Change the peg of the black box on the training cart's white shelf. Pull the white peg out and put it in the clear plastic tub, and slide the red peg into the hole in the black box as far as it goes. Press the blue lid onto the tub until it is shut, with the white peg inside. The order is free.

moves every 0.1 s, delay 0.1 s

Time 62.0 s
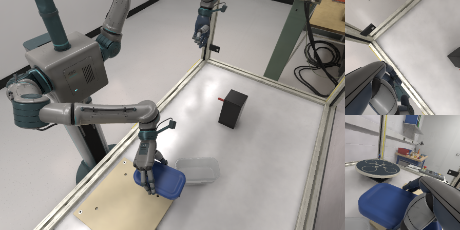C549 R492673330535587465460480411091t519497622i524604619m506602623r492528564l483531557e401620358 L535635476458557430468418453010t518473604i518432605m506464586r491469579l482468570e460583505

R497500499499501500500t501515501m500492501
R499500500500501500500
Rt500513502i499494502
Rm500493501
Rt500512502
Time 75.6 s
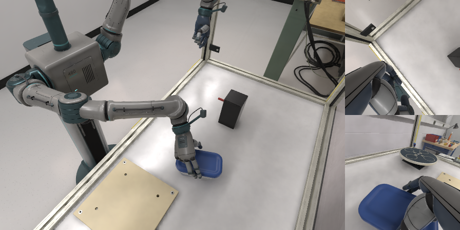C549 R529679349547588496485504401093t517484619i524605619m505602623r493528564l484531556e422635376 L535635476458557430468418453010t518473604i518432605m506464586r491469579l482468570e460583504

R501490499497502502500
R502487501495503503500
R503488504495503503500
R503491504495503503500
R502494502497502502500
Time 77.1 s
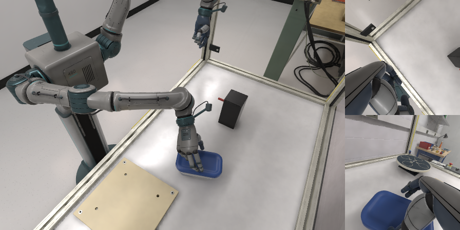C549 R530673349542590487479495402073t515503622i524593622m506590623r492531578l482532570e427634386 L535635476458557430468418453010t518473604i518432605m506464586r491469579l482468570e460583504

Rt500502500m500499500
hold
Rt500502500m500498500r500500499
Rt500512500i499494501m500493500r500499497l501499498
Rt500504500i499500500m500497500r500500499l501500500
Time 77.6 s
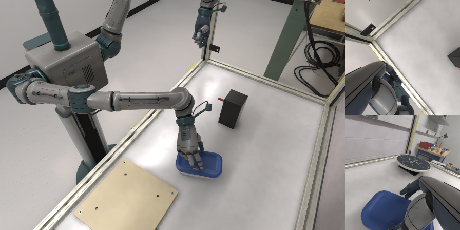C549 R530673349542590487479495402064t515508622i524587623m506586623r492531578l482532570e427634386 L535635476458557430468418453010t518473604i518432605m506464586r491469579l482468570e460583504

Rt501513499i500495500m500494499r500499496l501499498
Rt500495500i501503500m500504500r500500501l500501501
hold
Rl500501502
R500500501
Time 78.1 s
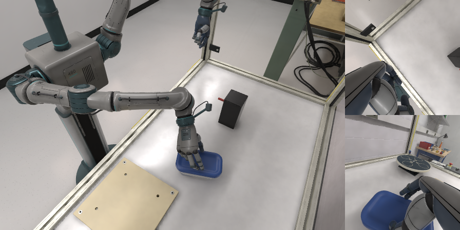C549 R530673349542590487479495402064t515509622i524588623m506587623r492531578l482532570e427634386 L535635476458557430468418453010t518473604i518432605m506464586r491469579l482468570e460583504

hold
R500500501
R500501501
R500503501
R500505500
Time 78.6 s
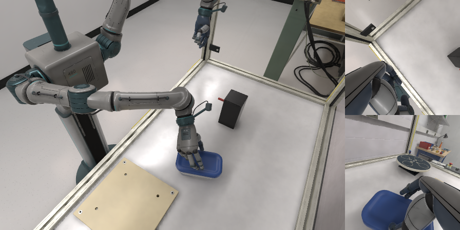C549 R530673350542590487479495402065t515508622i524588623m506588623r492531578l482532570e427635386 L535635476458557430468418453010t518473604i518432605m506464586r491469579l482468570e460583504

R500506500
R500507500
R500508500
R501511500
R501513500500500501500t498499500
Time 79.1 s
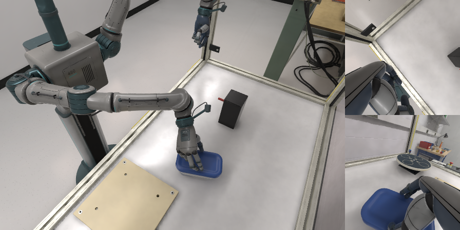C549 R530675350543589486480495402065t517508622i524588623m507588623r492531578l482532570e427635385 L535635476458557430467418453010t518473604i518432605m506464586r491469579l482468570e460583504

R502514499
R502515499t496498500
hold
Rt495498500m498500500
Rt495499501i500502500
Rt497505500i499500500m498497500r500500498l501500499
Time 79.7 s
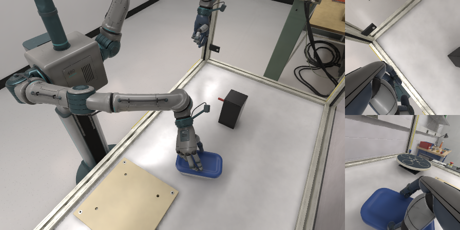C549 R529675350543589487480495402066t518508622i524589623m508588622r492531578l482532570e427635385 L534635476458557430467418453010t518473604i518432605m506464586r491469579l482468570e460583504

R502513499t497511500i499497500m498494500r500499496l501499496
R502509499t498514500i499494501m498492500l502499496
R502504499m498492500r500499496l502499496
R502498499t497508500i500498500m499494500r500499496l502500496
R502494500t498490500i501504499m499502500r500501503l500500504
R501491501r500501503l500500504
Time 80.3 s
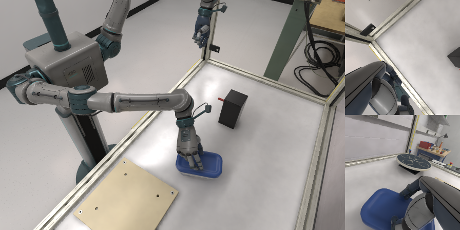C549 R530675349542590487480495402052t516517622i523584624m506583622r492530574l483531565e427635386 L535635475458557430468418452010t518473604i518432605m506464586r491469579l482468570e460583504

R500492501
R499496501r499501501l499501502
hold
hold
Rl500501502
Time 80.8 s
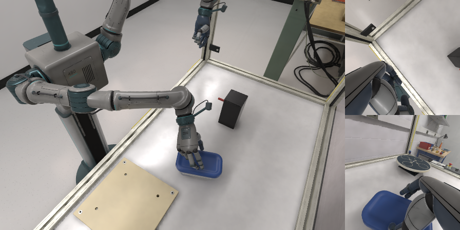C549 R530672350542590487480495402066t515507622i524588623m506588622r491532578l482532569e427634386 L535635475458557430468418452010t518473604i518432605m506464586r491469579l482468570e460583504

Rt497484500i497514497m498512500
R500500500t497481499i498512497m498519498
Rt497482498i498512497m498518498
Rt499489497i500512496m499513498
Ri501514494m500508499
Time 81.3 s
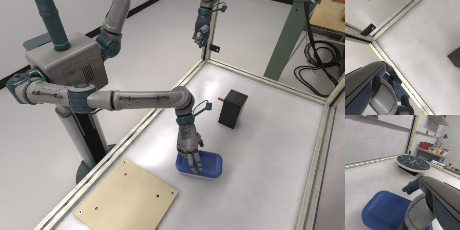C549 R530672350542590487480495402093t512487620i522602619m504608621r491532579l482532570e427634386 L535635476458557430468418453010t518473604i518432605m506464586r491469579l482468570e460583504

Ri501512495m500507500
Ri501511495m500506500
hold
Rm500502499
Ri500502499
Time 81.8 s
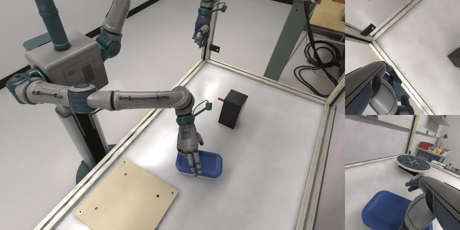C549 R530672350542590487480495402093t512484619i523618612m504616620r491532579l482532570e427634386 L535635476458557430468418453010t518473604i518432605m506464586r491469579l482468570e460583504

hold
hold
R499503500501500499500
R498506500502500498500
R496509500502500498500
R495511501503500497500
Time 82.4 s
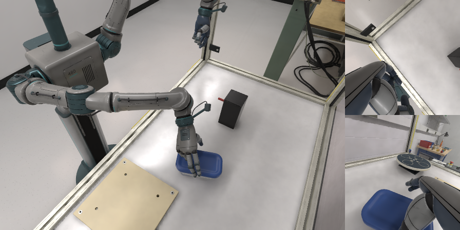C549 R529675350544589488480497402093t512484619i523619612m504616620r491532579l482532570e426634382 L535635476458557430468418453010t518473604i518432605m506464586r491469579l482468570e460583505

R497512501
R499511501501500499500
R499510501
R499507500
R500504499
